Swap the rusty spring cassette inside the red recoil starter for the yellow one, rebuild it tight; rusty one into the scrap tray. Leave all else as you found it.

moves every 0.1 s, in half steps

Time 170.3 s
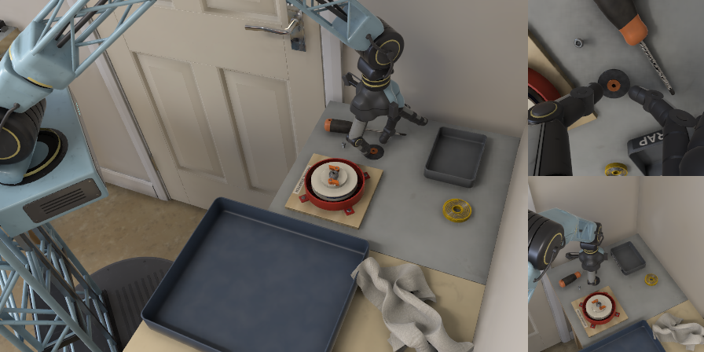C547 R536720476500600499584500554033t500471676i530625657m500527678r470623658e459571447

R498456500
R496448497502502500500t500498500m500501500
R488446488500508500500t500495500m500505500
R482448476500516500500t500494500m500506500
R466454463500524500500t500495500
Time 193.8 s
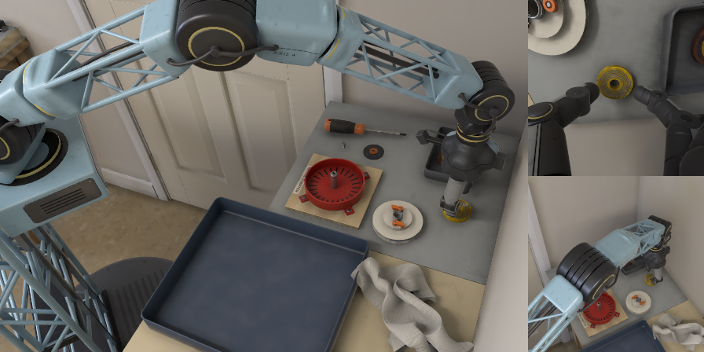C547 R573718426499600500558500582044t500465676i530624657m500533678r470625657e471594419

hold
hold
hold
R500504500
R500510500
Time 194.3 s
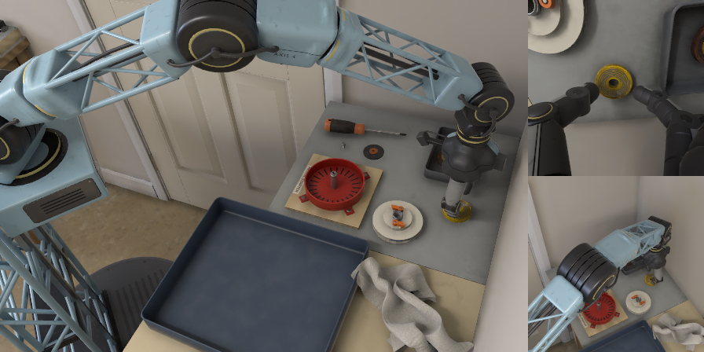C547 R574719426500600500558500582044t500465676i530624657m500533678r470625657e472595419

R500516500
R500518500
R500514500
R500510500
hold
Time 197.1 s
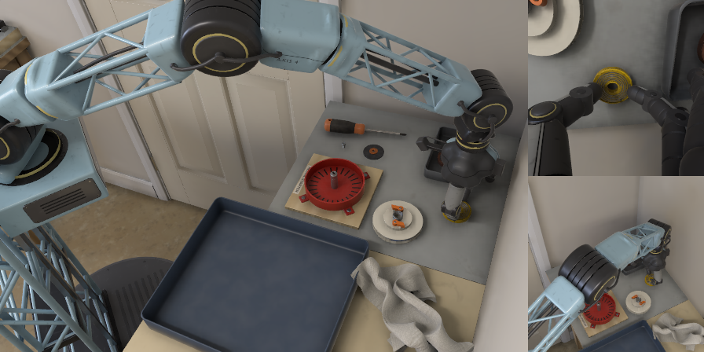C547 R574722426500600500558500582032t500470676i530599675m500525678r470597675e472597419

R500486500
R498486500
R500488500
hold
R500496500
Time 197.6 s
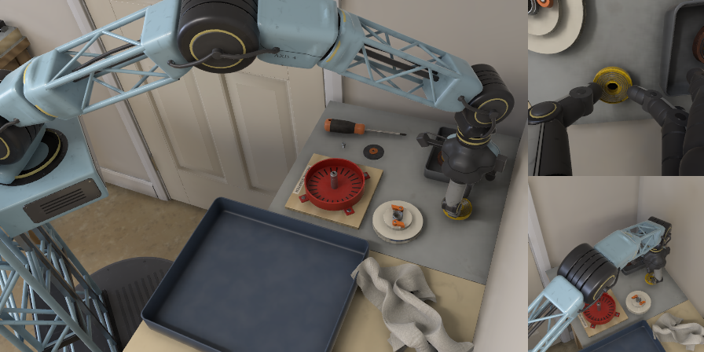C547 R574719426500600500558500582032t500470676i530598675m500525678r470594676e472595419

hold
hold
R500494500
R500486500
R500474500
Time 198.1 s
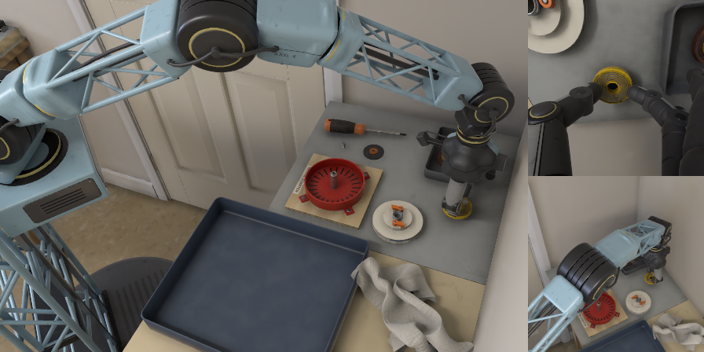C547 R574718426500600500558500582032t500470676i530598675m500525678r470594676e471595419

R500464500
R496454501500502500500
R487448504500506502500e484466497
R474448509500514502500
R456454516500522500500
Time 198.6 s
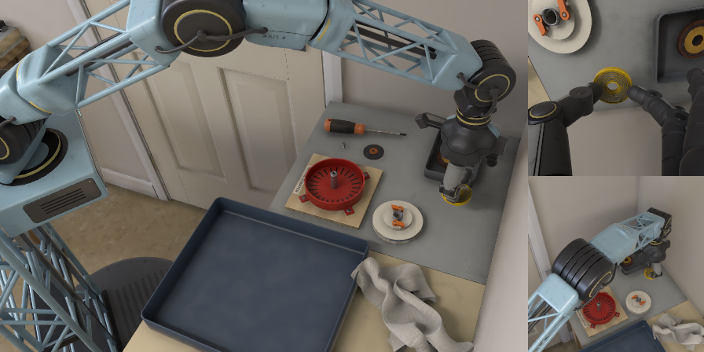C547 R571706427500600500562500579032t500470676i530598675m500525678r470594676e467586419

R437460523500532500500
R420466528500540500500
R411478530500546500500
R406486535500548502500
R404492535502550502500
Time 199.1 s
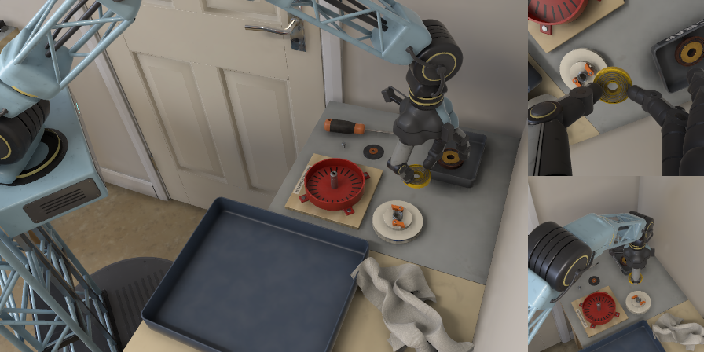C547 R550699434501600499586500551032t500470676i530598675m500525678r470594676e455564426

R402496534502550502500
R400500532500550502500
R402506532500548502500
R407512531500546502500
R413516528500544500500
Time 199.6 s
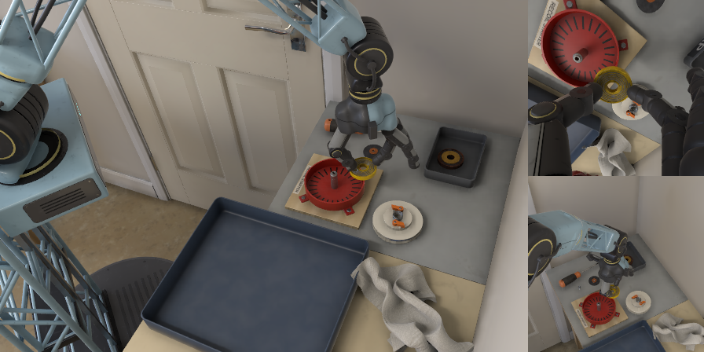C547 R524700443500600500600500507032t500470676i530598675m500525678r470594676e442550436

R428518525500536500500
R445518520500528502500
R467516512502518502500
R485512505
R493506503500502502500
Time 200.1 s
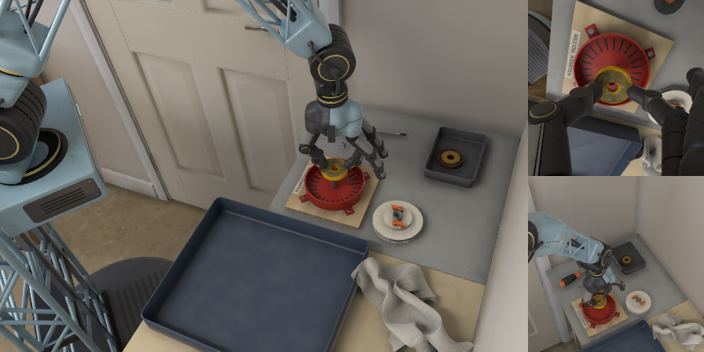C547 R511705447500600500599500484032t500470676i530598675m500525678r470594676e438546441

hold
R500500502500500500500
hold
hold
hold
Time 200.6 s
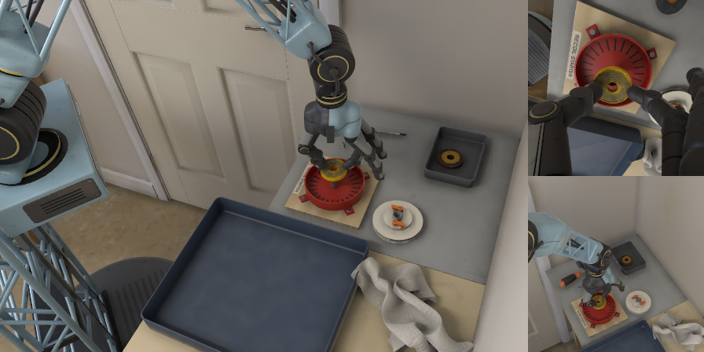C547 R511705447500600500599500484032t500470676i530598675m500525678r470594676e438546442

R500502500
R500506500
R500510500
R500512500
R498512500
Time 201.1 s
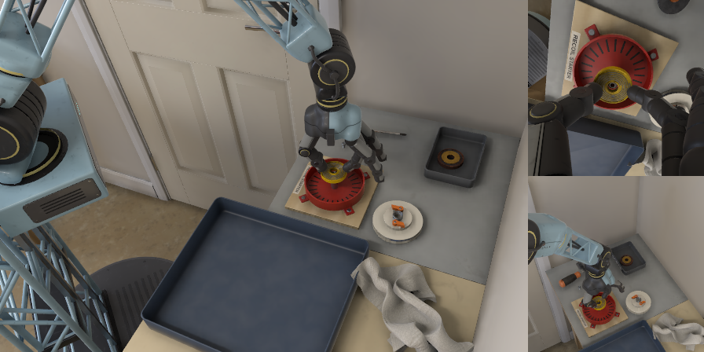C547 R511707447500600500599500484032t500470676i530598675m500525678r470594676e439548442

R500514500
R500512500
R500510500
hold
hold
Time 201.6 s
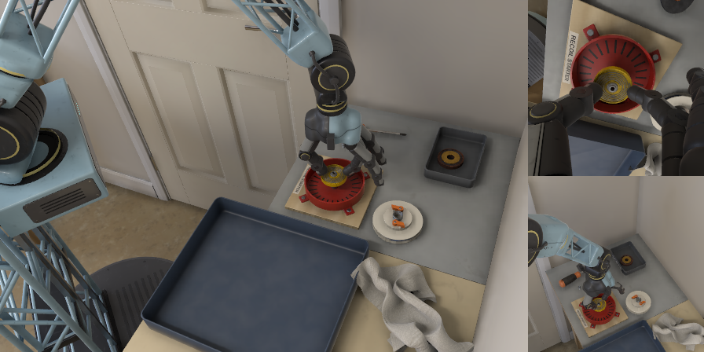C547 R511710447500600500599500484032t500470676i530598675m500525678r470594676e441549442

hold
R500504500
R500510500
R500516500
R500522500
R500524500
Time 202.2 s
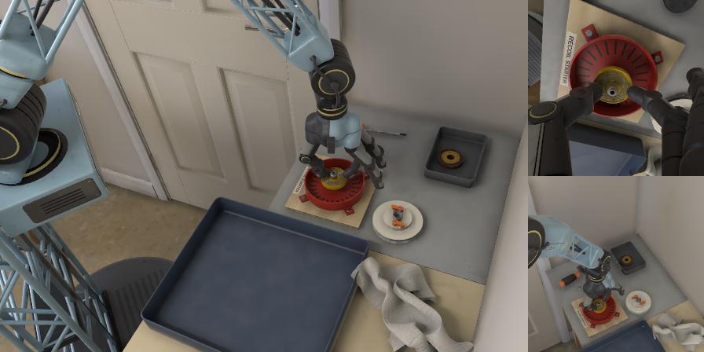C547 R511713447500600500599500484032t500470676i530598675m500525678r470594676e443551442

R500524500
R500520500
R500516500
R500512500
hold
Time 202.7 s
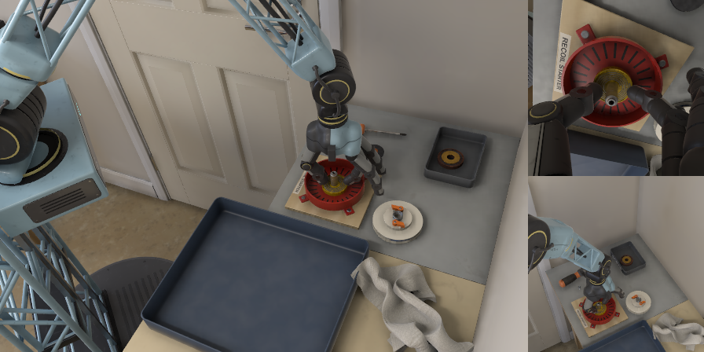C547 R511718447500600500599500484032t500470676i530598675m500525678r470594676e446554442

R498502500
Rm500486495r500501500
Rt500507498i500507496m500490497r500508497
Rt500500499i500515491m500500499r500521488
Rt500496500i500523484m500506500r500521487
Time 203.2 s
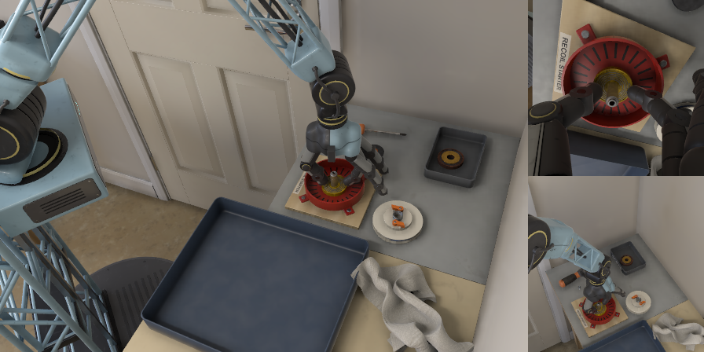C547 R511719447500600500599500484033t500470676i530608670m500526678r470607670e446554442

Rt500495500i500519486m500507500r500520486
Ri500513490m500507500r500514490
Rm500503500
Rt500499500
hold
hold
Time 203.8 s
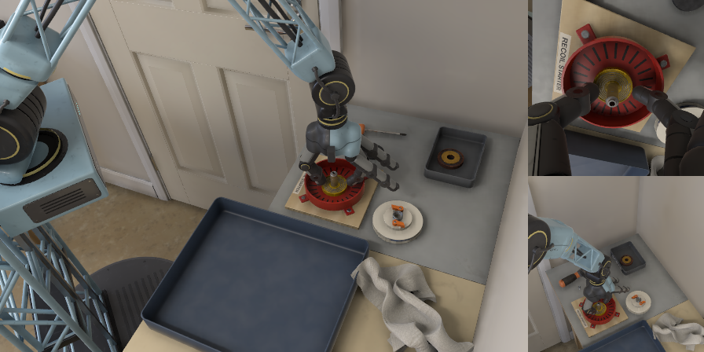C547 R511719447500600500599500484044t500465676i530625657m500532678r470625657e446554442

R500494500
R500484500
R500472500
R502462500
R508452501500506500500
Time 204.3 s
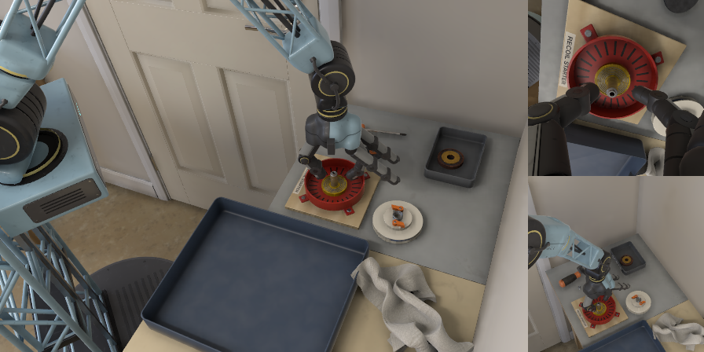C547 R511712447500600500599500483044t500465676i530625657m500532678r470625657e443551442

R516446503500514500500t500502500m500498500
R533448506500528500500t500505500m500495500
R555454508500544500500t500509500m500492500
R579464515500562500500t500505500m500495500e519520530
R592474517500576500500t500505500m500495500e532534537
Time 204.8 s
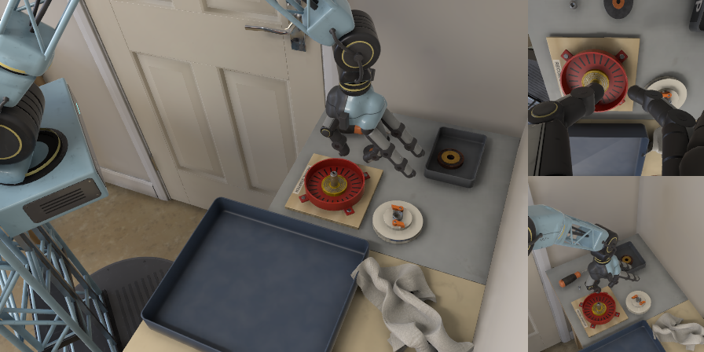C547 R525700450500600500584500446030t500472676i530625657m500526678r470625657e441550447

R600484521500582500500t500502499m500497499
R604490522500586500500t500508498i500498502m500487496r500497502
R606496522498588498500t500502500i500500499m500498500r500500499
R606502520498588498500t500504499i500499500m500494499r500499500
R604510522498586498500t500509497i500496503m500488496r500494505
